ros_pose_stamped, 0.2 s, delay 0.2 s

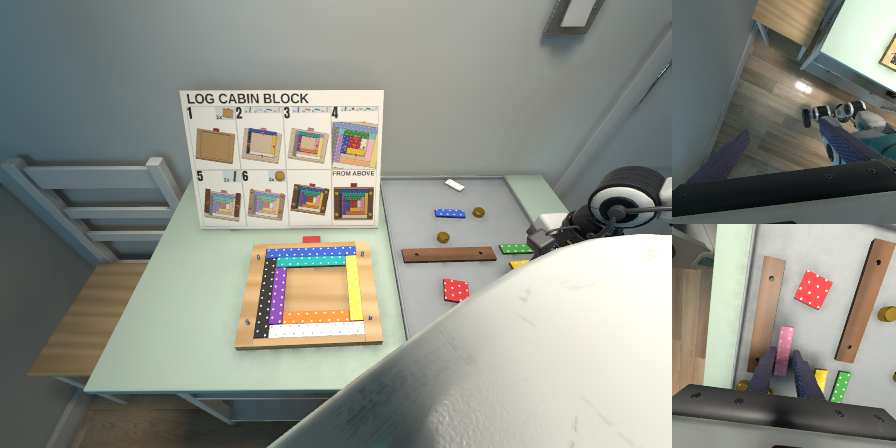R 153 -488 23, 1 0 -100, 87 -49 1, 31. L 259 402 307, 0 0 -100, 0 -100 0, 128. Base. Head -34 48. Camera 135 -44 525, 55 -38 -74, -56 -83 0
right_pose: {position: {x: 0.1528, y: -0.4881, z: 0.0235}, orientation: {x: 0.863, y: 0.505, z: 0.002, w: 0.002}}
right_gripper: {position: 0.0313}
left_pose: {position: {x: 0.2594, y: 0.4021, z: 0.3069}, orientation: {x: 1.000, y: 0.001, z: 0.001, w: 0.000}}
left_gripper: {position: 0.1280}
base: {forward: 0.0000, left: 0.0000, turn_left: 0.000}
head: {pan: -0.600, tilt: 0.837}

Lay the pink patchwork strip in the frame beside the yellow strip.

right_pose: {position: {x: 0.1525, y: -0.4880, z: 0.0206}, orientation: {x: 0.863, y: 0.504, z: 0.002, w: 0.002}}
right_gripper: {position: 0.0003}
left_pose: {position: {x: 0.2595, y: 0.4021, z: 0.3069}, orientation: {x: 1.000, y: 0.001, z: 0.001, w: 0.000}}
head: {pan: -0.598, tilt: 0.837}
